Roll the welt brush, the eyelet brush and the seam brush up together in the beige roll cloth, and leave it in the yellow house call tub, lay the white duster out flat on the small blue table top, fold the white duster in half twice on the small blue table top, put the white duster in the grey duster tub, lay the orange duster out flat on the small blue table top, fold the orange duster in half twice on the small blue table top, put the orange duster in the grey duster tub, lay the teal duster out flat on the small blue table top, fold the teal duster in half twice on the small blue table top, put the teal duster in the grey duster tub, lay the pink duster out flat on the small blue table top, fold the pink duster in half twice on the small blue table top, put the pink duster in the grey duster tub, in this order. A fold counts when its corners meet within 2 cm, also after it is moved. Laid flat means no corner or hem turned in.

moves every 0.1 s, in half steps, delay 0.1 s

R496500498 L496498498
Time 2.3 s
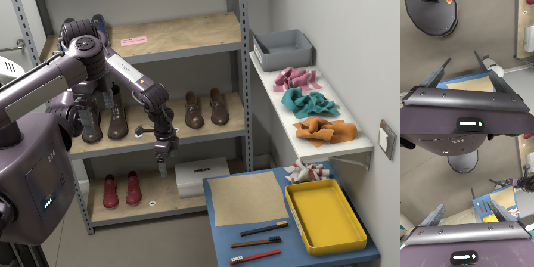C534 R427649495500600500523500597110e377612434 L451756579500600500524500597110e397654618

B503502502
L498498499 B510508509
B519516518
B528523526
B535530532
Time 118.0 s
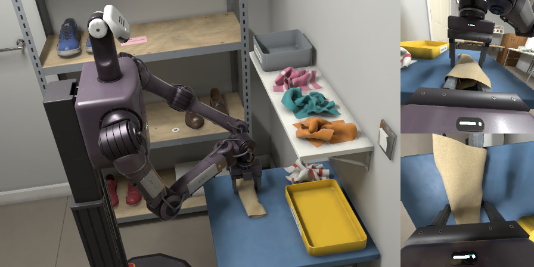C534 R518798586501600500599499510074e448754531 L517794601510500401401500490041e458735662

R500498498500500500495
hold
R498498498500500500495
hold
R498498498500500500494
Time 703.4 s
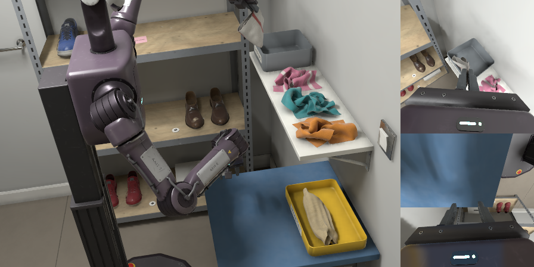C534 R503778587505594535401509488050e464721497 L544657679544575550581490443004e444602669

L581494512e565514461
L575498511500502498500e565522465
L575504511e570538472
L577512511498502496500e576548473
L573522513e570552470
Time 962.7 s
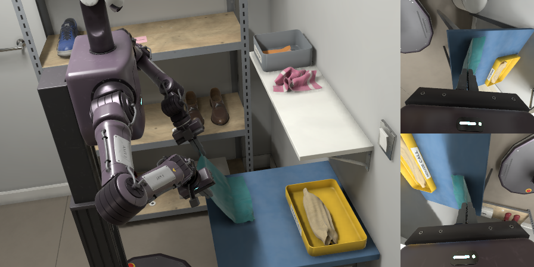C534 R486759543532587539408539489002e442671447 L480760599540586470592461511002e422701693

R488452503496500530500 L488456499496502530500e592506475
R486444500496500534500 L486446500496500536500e605484478
R488440499494500536500 L484442502498500538500e602462486
R486440500494500538500e559530527 L480442502497502540500e589440496
R483444504496500538500e563520530 L478444499495502540500e572424504
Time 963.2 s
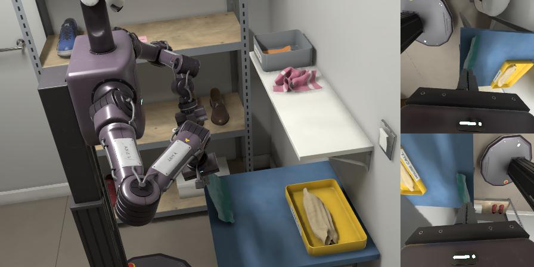C534 R483743543505594535401509488002e452676451 L478746600513594467599490512002e446694690

R481448506496500538500e563508528 L478450499495500540500e554428506
R477456507496498538500e561484525 L476456501495500540500e538442502
R477462507496498536500e554462520 L476460501494502538500e526454501
R479468506496500532500e542460517 L477466503494502532500e518464502
R481474504497500526500e533470514 L481474504497500526500e512474501
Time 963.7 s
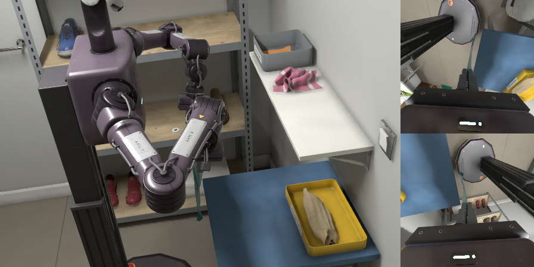C534 R479732544474591531404476489002e466671456 L472734601481591463596524512002e455679691

R488486503498500516500e519484508 L488486501498500516500e508486499
L494496499
hold
hold
hold
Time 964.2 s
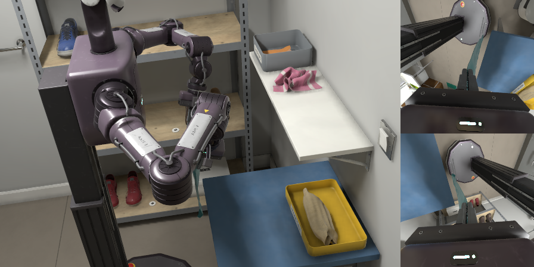C534 R477730544467589530406469489002e469668457 L471732601475589463594531511002e456677691

hold
R498498500
hold
hold
hold
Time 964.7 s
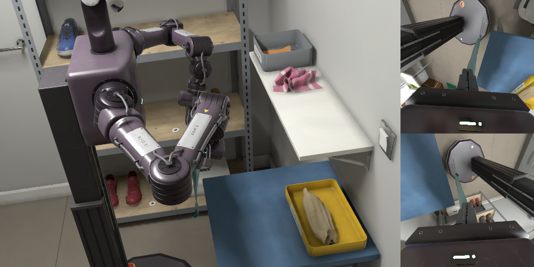C534 R477730544467589530405469489002e468668457 L471732601475589463594531511002e456677691

hold
hold
hold
hold
hold
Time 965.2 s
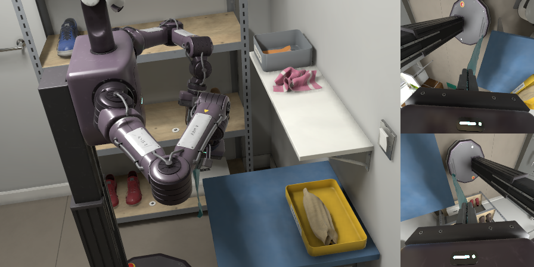C534 R477730544467590530405469489002e468668457 L471732601475589463594531511002e456677691

hold
hold
hold
hold
hold
R494520499500500502500 L492520501500500502500e496500504
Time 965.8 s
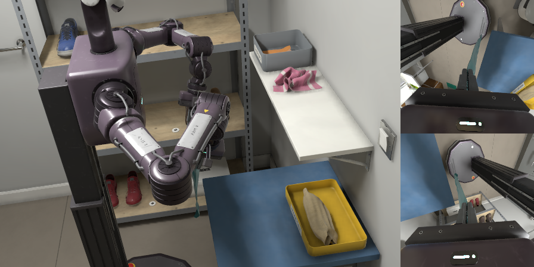C534 R477730544467590530405469489002e468668457 L471732601475589463594531511002e456677691

R490542497502500504500e498500500 L488544501498500504500e493498505
R489564495501500506500e498496498 L486566500497498506500e491504505
R491576495501502506500e502508502 L488578501497498506500
R495576495501502506500 L490576501497500506500
R498570496504502504500 L496570502498500504500
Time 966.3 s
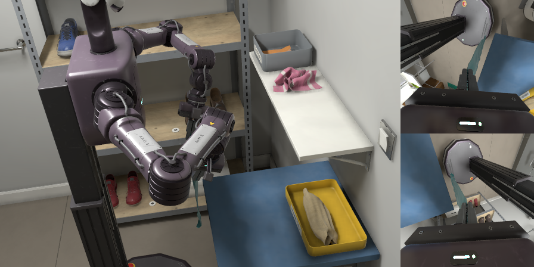C534 R475746543463587531407465489002e468671457 L469748601471587461593536511002e454680692

R502566498 L500568500498498502500
R502564498 L502566500498498502500
R506564501500500500500 L504564500498500500500
R510566503 L508566501
R516566504500500496500 L512566503500500496500
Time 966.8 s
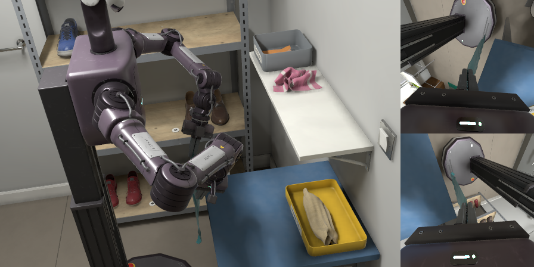C534 R477765543461586533408463489002e470678461 L469767601470586459592538511002e453688689

R522566503501500494500 L516564504501498494500
R526562503501500492500 L522560503501498492500
R532560504501500488500 L528556503501500488500
R540558505502502482500 L536554504502500482500e505510489
R550552506503502476500 L544548505503500476500e503506492
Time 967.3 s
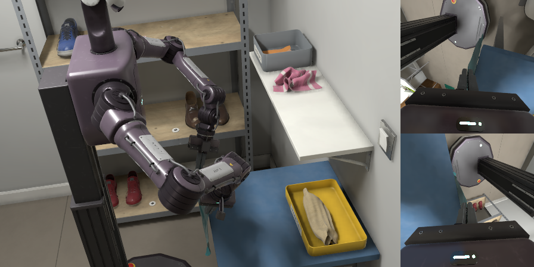C534 R485783544468588534405470488002e473685465 L476785602477588460595530511002e454693685

R556540507503500474500 L549534508503500474500e503506494
R562528507503500474500 L555522509503500476500
R567518510503500476500 L564514508503500476500
R571512510503500478500 L572510508503498478500
R573510509502500480500 L572508508502498480500
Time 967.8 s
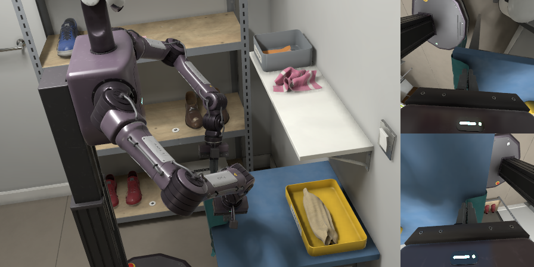C534 R502792546488592537401492488002e475688468 L492793604497592462599508512002e455695683

R570506508502500484500 L568506508502500482500
R565504510502502486500 L564504508502500486500
R561504509502502486500 L562502507501500488500
R558502507501500488500 L559502509501500488500
R554502506501500490500 L554502506501500490500e522496481
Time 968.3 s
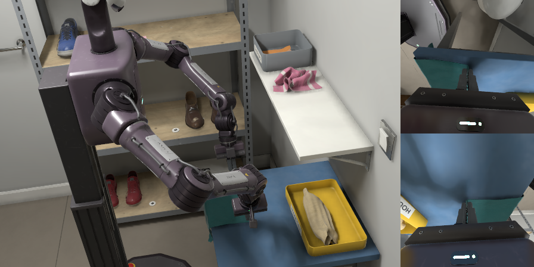C534 R521794548501592538401506488002e479690474 L511794606510593464599494512002e459695679

R550502506499500492500 L548502506501500492500
R546500505501500494500 L546502505501500494500
R541500507501500494500 L541502507501500494500
R540500505501500494500 L539500507501500494500
R540500505501500494500 L540500505501500494500
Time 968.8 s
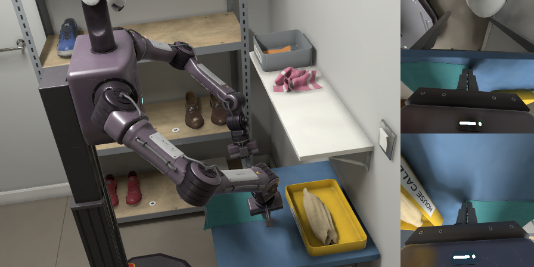C534 R534795550507592539402512488002e483691480 L524796608515592464599488511002e464695675

R538500504501500494500e521498529 L540500505501498494500
R534500504 L536500504501498494500
R532498506500502496500 L532500506500500496500
R528500505498502496500 L526500505500500496500
R522500503498500496500 L520498502500500496500
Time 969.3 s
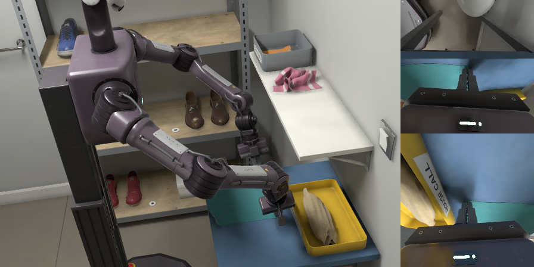C534 R545796551511591539402516489002e487691486 L535796609519591465598484512002e468695670

R514498502 L514500502
R508498501500500498500 L508500501
hold
L500498502
hold
